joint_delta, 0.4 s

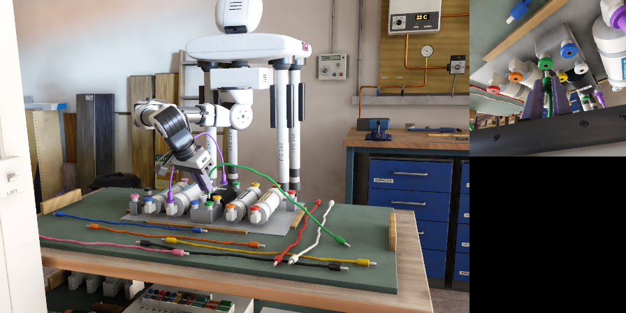R joints 39 95 -90 83 -56 103 71, 718 72 129, -48 20 -85, -39 -92 0, 13. Torso joints 671. Base. Camera 1785 527 429, -93 -32 -18, -32 95 -2

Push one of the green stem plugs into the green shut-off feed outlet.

R499494494499494495496487
